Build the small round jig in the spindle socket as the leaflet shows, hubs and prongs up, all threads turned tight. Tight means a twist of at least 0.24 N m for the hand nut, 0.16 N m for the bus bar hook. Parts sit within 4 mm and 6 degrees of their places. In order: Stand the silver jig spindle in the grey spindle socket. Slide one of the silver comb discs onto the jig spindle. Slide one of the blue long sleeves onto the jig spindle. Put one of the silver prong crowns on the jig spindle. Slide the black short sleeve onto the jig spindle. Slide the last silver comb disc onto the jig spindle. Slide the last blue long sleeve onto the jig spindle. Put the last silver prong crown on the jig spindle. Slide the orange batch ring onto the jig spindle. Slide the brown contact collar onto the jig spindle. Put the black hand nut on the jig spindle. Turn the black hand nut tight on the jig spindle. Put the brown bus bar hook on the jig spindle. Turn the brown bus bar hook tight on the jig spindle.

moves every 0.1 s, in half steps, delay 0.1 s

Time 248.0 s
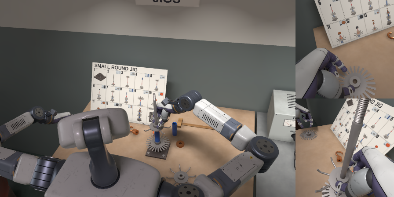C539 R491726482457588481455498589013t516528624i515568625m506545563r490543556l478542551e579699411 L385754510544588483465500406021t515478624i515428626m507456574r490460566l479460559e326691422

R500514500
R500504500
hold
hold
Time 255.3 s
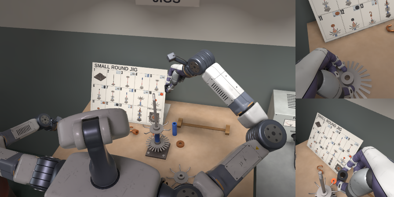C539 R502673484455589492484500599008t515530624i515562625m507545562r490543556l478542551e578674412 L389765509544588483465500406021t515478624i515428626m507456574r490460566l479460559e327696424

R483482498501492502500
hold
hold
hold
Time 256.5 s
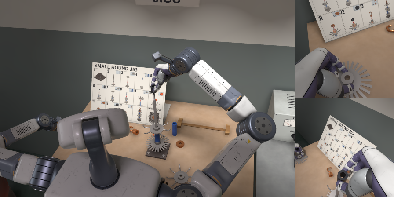C539 R491675483455589490480501598008t515530624i515562625m507545562r490543556l478542551e573674417 L389765509544588483465500406013t515474625i515434625m507456573r490460566l478460559e327696424

R503530501 Lm500500497r500500497l501500497
R500544500e510516493 Lt501485496i502514496m500500497r500500497
R500562500 Lm500500497r500500497l501499498
R500580500 Lm500500497r500500497l500499498
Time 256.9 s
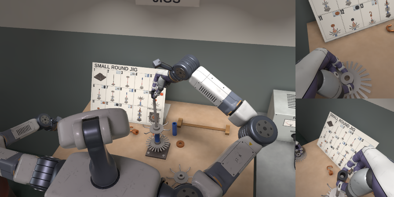C539 R491685483455589490480501598008t515530624i515562625m507545562r490543556l478542551e576679415 L389765509544588483465500406012t515473624i515435625m507456569r490460561l479460556e327696424

R500590500
R500596500 Lm500500497r500500497l500500498
R502596499
R500596500e509544486 Lm500500497r500499497l500499498
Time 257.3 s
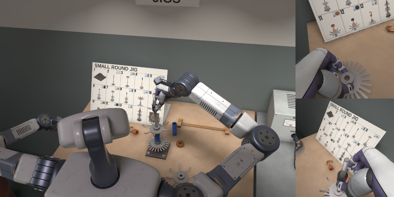C539 R491705483455589490480501598008t515530624i515562625m507545562r490543556l478542551e578690413 L389765509544588483465500406012t515473624i515435625m507456566r490460558l479460553e327696424

R500590500e507538487
R500574500 Lm500499498l500499498
R502556499 Lr499499499
R500536500t500514496
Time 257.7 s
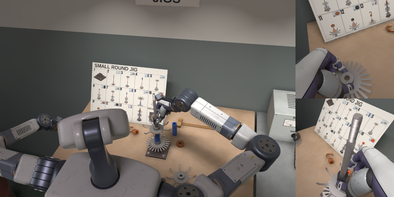C539 R491720483455589490480501598008t515530624i515562625m507545562r490543556l478542551e580697410 L389765509544588483465500406013t515473624i515435625m507455564r490459556l478458551e327696424

R499524498
R499512498
hold
hold
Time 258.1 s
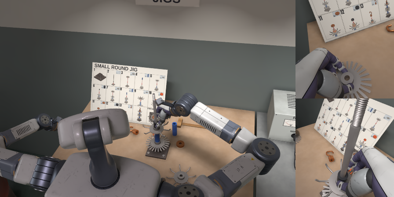C539 R491724482455589490480501598008t515531624i515563625m507545562r490543556l478542551e580699410 L389765509544588483465500406013t515473624i515435625m507455563r490458556l478458551e327696424

Rt500507498i501494498 L500490500t500485496m500500499r500499500
Rt500499500i500499500 L500474500
Rt500498500i500502500 L504444500
R500498500t500496500i500504500 L514418497500502500500
R500486500t500494500i500506500m500500502r500499502l500499501 L544404492500506500500
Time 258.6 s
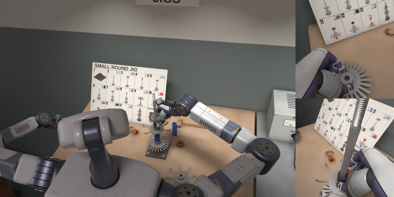C539 R491724483455589490480501598011t515528624i515564625m507545562r490543556l478542551e580699410 L390757509544588483465500406013t515473624i515435625m507455563r490458556l478458551e326692422

R508470502i500506500m500499506r501497503l501497503 L573404488500508500500
R538464511i500503500r500498506l500499504 L589406484500510500500
R568468525m499500506r500499504l501499503 L593408484500510500500
R579492553500496500500m499500506l500501504 L595408483500510500500
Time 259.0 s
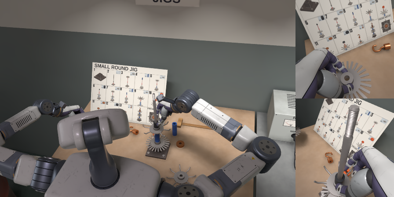C539 R496718484455589490480501598019t515523624i515570625m507544568r490540560l478540554e581696408 L405737506542589481459500409013t515473624i515435625m507455562r490457556l478458551e328694426

R574524578500492500500r500500502l501499504 L596410484499510498500e532528555
R564554588501490502500m500499503r500500502l501499504 L594410485499510498500
R555570584501490502500m500500502r500500502 L593410486499510498500
R542584566500490500500r500500502 L593408484500510500500
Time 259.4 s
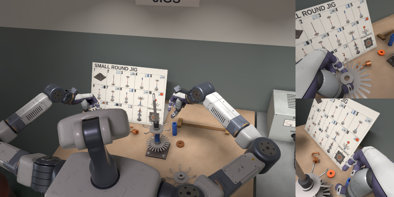C539 R511724500455588487475501597019t515523624i515570625m506543573r490540563l479539559e577701412 L425717502541588478453500412013t515473624i515435625m507455562r490457556l478458551e336700440

R532588546502492499500r500500502l500500501e473534521 L595408483500512500500
R520574528502494499500r500500502e481528510 L595410483500510500500
R510548515e488518507 L595410483500510500500
R503522505 L592408482500510500500
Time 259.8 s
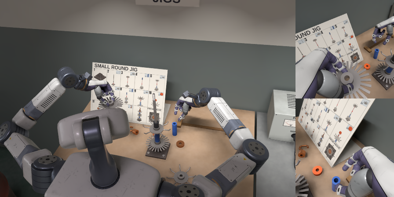C539 R517740509455588485469501595019t515523624i515570625m506544574r490540566l479539560e572707416 L445698499539589475447500415013t515473624i515435625m507455562r490457556l478458551e353699458

R500506500 L592410482499510498500
L591412483501510497500
L583422485500510500500
L562438489
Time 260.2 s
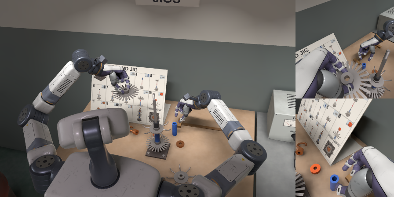C539 R517742509456588485469500595019t515523624i515570625m506544574r490540566l479539560e572707416 L464679495538588472440500420013t515473624i515435625m507455562r490457556l478458551e373689470

L539462492500504500500
L517482498
hold
hold
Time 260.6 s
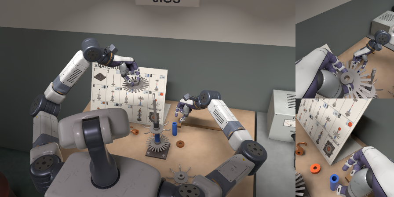C539 R517742509456588485469500595019t515523624i515570625m506544574r490540566l479539560e572707416 L472672494536589471438500422013t515473624i515435625m507455562r490457556l478458551e379685472

hold
hold
R497512499 L513500491
R490530499 L531502481
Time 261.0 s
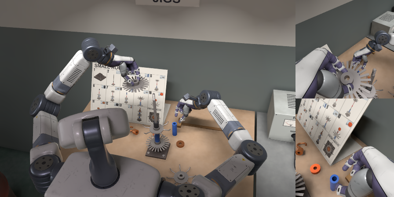C539 R517742509456588485469500595019t515523624i515570625m506544574r490540566l479539560e572708416 L472672493537588471438500421013t515473624i515435625m507455562r490457556l478458551e379686472

R484552495501498502500 L554502469500502500500
R480564493 L569502460498504501500
R483562493 L571504459e551484511
R489548497 L561508465499502503500t502485496e541488508
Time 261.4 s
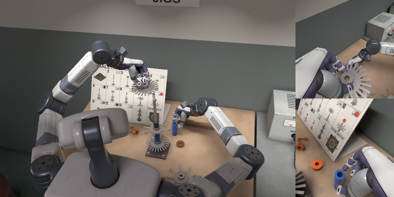C539 R513754508455588485468500595019t515523624i515570625m506544574r490540566l479539560e570714415 L485673486535588470437499423013t515473624i515435625m507455562r490457556l478458551e388684474

R495534498 L534516479
R497526499 L511524492
R498516501 L500530500
L498530501
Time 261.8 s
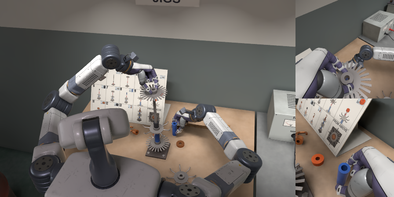C539 R512760508455588485468500595019t515523624i515570625m506544574r490540566l479539560e569717415 L490678483535589470436498423013t515473624i515435625m507455562r490457556l478458551e391685475

L500548500
L502568499
L500588500
L498596501
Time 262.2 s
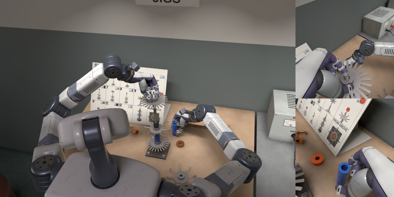C539 R513760508455588485468500595019t515523624i515570625m506544574r490540566l479539560e569717415 L490691483535589470436498423013t515473624i515435625m507455562r490457556l478458551e387694474

L500600500
L500596500
L500580500e479540486
L500560500e483528489
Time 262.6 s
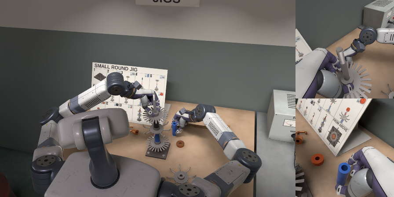C539 R512760508455588485468500595019t515523624i515570625m506544574r490540566l479539560e569717415 L490711483535589469436498423013t515473624i515435625m507455562r490457556l478458551e383705471

L500540500e489518492
L500528500
L500514500
hold
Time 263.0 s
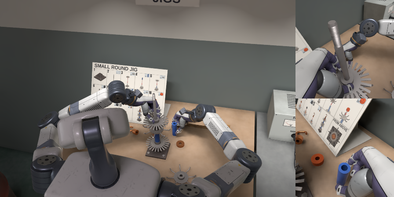C539 R512760508455588485468500595019t515523624i515570625m506544574r490540566l479539560e569717415 L490718483535589469436498423013t515473624i515435625m507455562r490457556l478458551e381708470

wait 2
Rt500504500i499497500 Lt500492498i501507498
R500500500500498500500 Lt500499500i500501500
Ri500497500 Lt500502500i500498500
R500500500500500500500t500503500i500496500 L500496500t500504500i500496500
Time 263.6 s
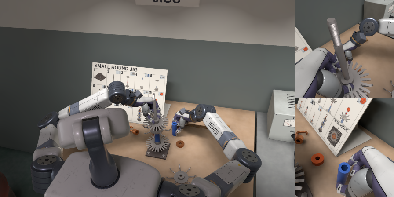C539 R512760508455588485468500595014t515526624i515568625m506544574r490540566l479539560e569717415 L490718483535589469436498423015t515474625i515433626m507455562r490457556l478458551e381708470

Rt500503500i500496500 L500484500t500508500i500492500m500501503r500501502l500501501
Ri500496500 L496470505m500501507r500501504l501503503
Rt500503500i500496500 L470464528t500504500m499501509l501502505
Rt500501500i500498500 L443472554499500498500r500501506
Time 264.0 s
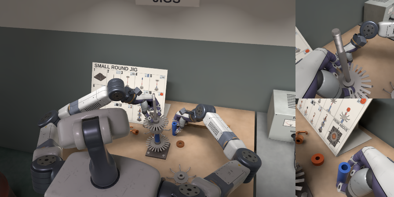C539 R513760508455588485468500595011t515528624i515565625m506544574r490540566l479539560e569717415 L488712485535589469436498423025t515481624i515425626m507457569r490459560l479461554e380706470

Rt501506498i501493498m500500498r500500499l500500498 L424510570497498495500m500500505l500500502
R498498501t501512497i502488496m500500497r500500497l501500497 L424550573493494492500m500500502r500501505l500500502
R498490501t501513496i502487496m500500497 L448582569493492490500m500500502r500500502
R500476500t502513496m500500497r500500497l501501497 L480602561494492489500r500500502l500500502
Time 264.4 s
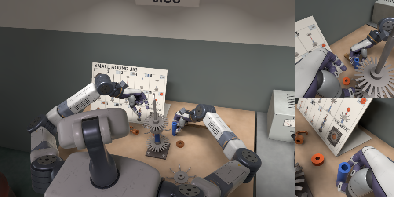C539 R512759508455588485468500595008t515530624i516563625m506544571r490540563l479539557e569716415 L474720500540586467439499421025t515481624i515425626m506457573r490460565l478461557e369711464

R502450499m500500497r500500497 L511614549494494489500
R500422496t502512497m500500497l500500498e517458502 L531616540494494489500l500500502e521552489
R491396487i502487496m500500497r500500497l500500498 L537612535495492491500
R485382476 L535602531496492493500l501500501
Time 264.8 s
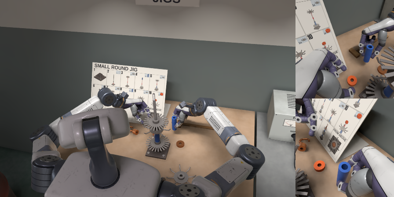C539 R512744507455588485468500595008t515530624i516563625m506544568r490540560l479539555e572709415 L478744509548581466442499418025t515481624i515425626m506457574r490460566l478461559e373722461

R482376471m500500497r500501497l500501498 L526576522497494495500
R481378469 L518546513500496496500
R480380468m500500497r500501498l500501498e513440500 L508520507501498497500
R478378468e510434501 L504506503
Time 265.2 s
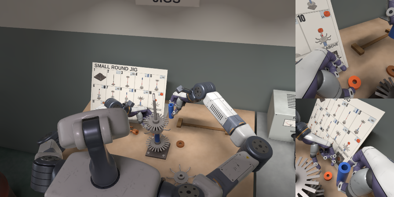C539 R508719500455588485468499595008t515530624i516563625m506544565r490541558l479540552e576698414 L483755512551579466445500417025t515481624i515425626m506457574r490460566l479461559e377727460

R478376468
R480376468m500501499r499501499l500501499
R480378468500500500500
R481380469
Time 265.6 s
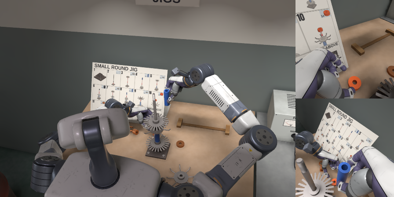C539 R504693493455588486468499595009t515530624i516563625m506545563r490542556l478542551e576685415 L483755513552579466445500417025t515481624i515425626m506457574r490460566l479461559e378727460

R479384470r500502499
R481394474e484440509
R487420480e487448505
R492448486
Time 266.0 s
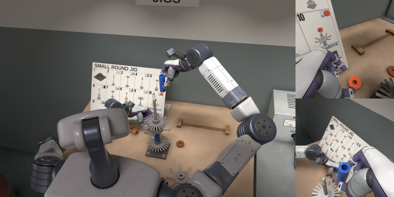C539 R500671488455588486468499595009t515530624i516563625m506545563r490543556l478542551e573673417 L483755513552579466445500417025t515481624i515425626m506457574r490460566l479461559e378727460

R497478495
hold
hold
hold
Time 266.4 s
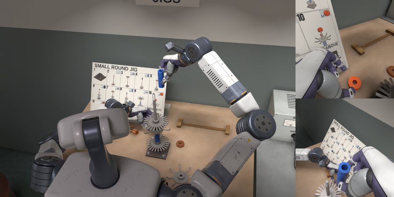C539 R499668487455588485468500595009t515530624i516563625m506545563r490543556l478542551e573671417 L483755513551579466445500417025t515481624i515425626m506457574r490460566l479461559e378727460

hold
R487502493
R474504485
R462506480
R458510477
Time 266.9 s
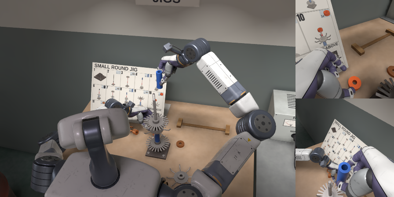C539 R496668485455588485468500595009t515530624i516563625m506545563r490543556l478542551e572671417 L483755513551579466445500417025t515481624i515425626m506457574r490460566l479461559e378727460

R471518484
R488526495
R500528500
R502530499
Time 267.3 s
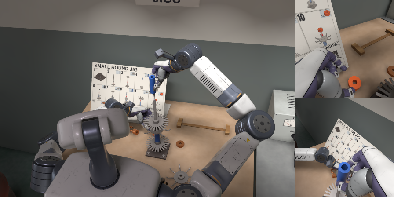C539 R491673483455588486468499595009t515530624i516563625m506545563r490543556l478542551e573673417 L483755513552579466445500417025t515481624i515425626m506457574r490460566l479461559e378727460

R500542500t503513496i501488496
R500560500
R501578502e517536486
R501590502
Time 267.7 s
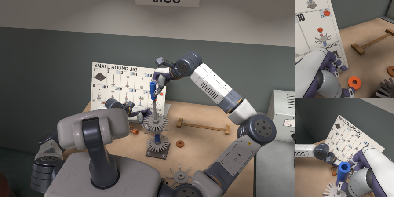C539 R491683482455588485468500595008t516530624i515563625m506545563r490543556l478542551e575680416 L483755513552579466445500417025t515481624i515425626m506457574r490460566l479461559e378727460

R500592500
R499588498
R500572500
R500554500
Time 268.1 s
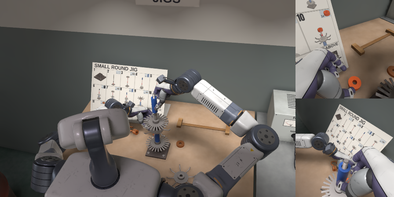C539 R491702482455588485468500595008t516531624i515563625m506545563r490543556l478542551e578689413 L483755513552579466445500417025t515481624i515425626m506457574r490460566l479461559e378728460

R500538500
R500524500t501512497
R500514500
R500504500499500498500
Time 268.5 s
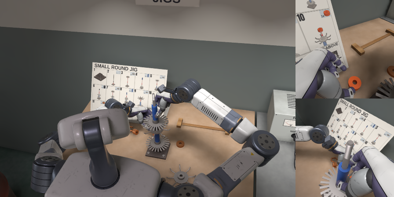C539 R491709483455588485468499595009t516530624i515563625m506545563r490543556l478542551e578692412 L483755513551579466445500417025t515481624i515425626m506457574r490460566l479461559e378728460

hold
hold
Rt501510498i501491498
Rt500503499i500497499
Rt500499500i500501500
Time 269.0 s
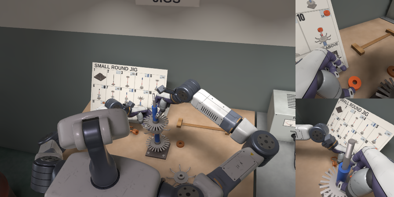C539 R491709483456588485468500595009t516530624i515563625m506545563r490543556l478542551e578692413 L483755513551579466445500417025t515481624i515425626m506457574r490460566l479461559e378728460

R500498500t500497500i500503500
R500482500t500495500i500505500
R508468502t500493500i500507500m500498503r500498504l500498504
R543466508t500495500i500505500m500498507l500499503
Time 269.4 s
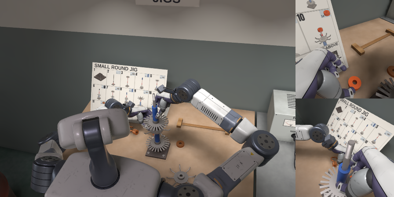C539 R491707483456588485468500595015t515526624i515568625m506545563r490543556l478542551e578691413 L483755513551579466445500417025t515481624i515425626m506457574r490460566l479461559e378728460

R580480514m500498508r500498507l501498506e526490468
R602518499m500500506r500500504l501500503
R598560475501502502500m500501505r500500504l500500503
R577588449m500500502r500500502l500500502
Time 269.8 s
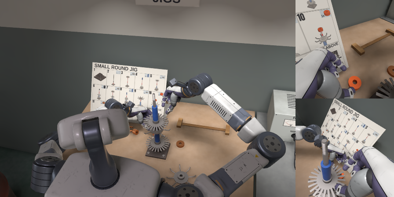C539 R507707483456588485468500595020t515522624i515572625m506543571r490541563l479540557e586693402 L483755513552579466445500417025t515481624i515425626m506457574r490460566l479461559e377728460

R554594432500502500500m500501502r500500502
R531598419r500500502
R514598413l501500501e527520408
R507598412500502500500r500499501
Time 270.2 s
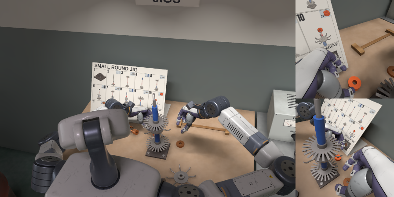C539 R518727468455588486470499595021t515522624i515572625m506544574r490541565l478540558e593700382 L483755513552579466445500417025t515481624i515425626m506457574r490460566l479461559e377728460

R507596412
R506592415
R506584419
R503564439498502501500l500499501
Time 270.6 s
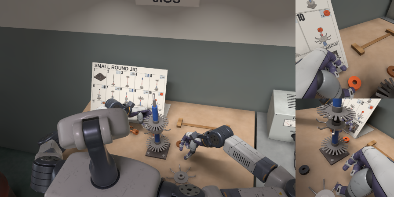C539 R519747450455588487471499596021t515522624i515572625m506544574r490540566l479540559e596702364 L483755513552579466445500417025t515481624i515425626m506457574r490460566l479461559e378727460

R502540462
R502520483
hold
hold
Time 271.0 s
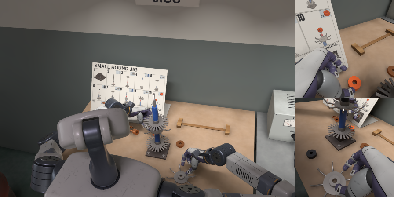C539 R520754443454588487472500596021t515522624i515572625m506544574r490540566l479539560e596702359 L483755513552579466445500417025t515481624i515425626m506457574r490460566l479461559e378727460

hold
hold
R490510499
R482522496499500498500
R477534494
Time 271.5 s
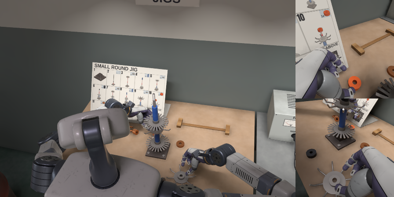C539 R518756443455588487472500596021t515522624i515572625m506544574r490540566l479539560e596703360 L483755513551579466445500417025t515481624i515425626m506457574r490460566l479461559e378727460

R479538495
R486534496
R496526497502500499500
R499516498
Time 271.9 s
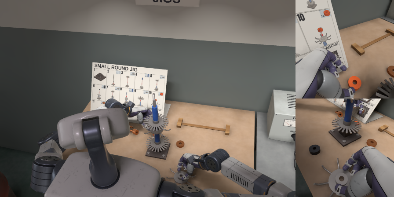C539 R515763442455588486472500596021t515522624i515572625m506544574r490540566l479539560e595706362 L483755513551579466445500417025t515481624i515425626m506457574r490460566l479461559e378727460

R500506500
hold
hold
R500502500500498500500t500504500i500496500 L510512493
L517524486
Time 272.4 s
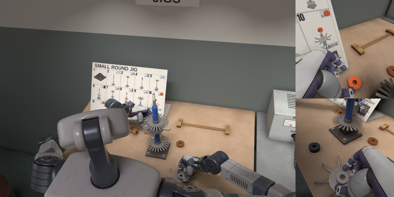C539 R515764442455589487471500596021t516522624i515572625m506544574r490540566l479539560e595707362 L483755513552579466445500417025t515481624i515425626m506457574r490460566l479461559e378728460

Ri500496500 L523534483
Rt499504500i500496500 L522538486
Ri500496500 L515536490
Rt499504500i500496500 L507530496
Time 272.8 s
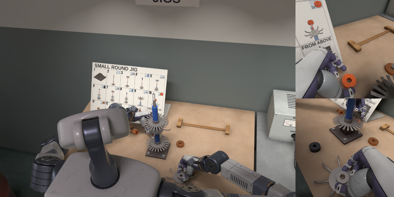C539 R515764442456589486471500596015t516525624i515567625m506544574r490540566l479539560e595707362 L487763509551579466445500417025t515481624i515425626m506457574r490460566l479461559e380731459

Rt499501500i500498500 L502516499
Rt500507498i501493498m500500499r500500499l500501498 L500506500
Rt500512497i501489497m500500497r500500497l501500497
R500500500t500514496i502487496l501500497
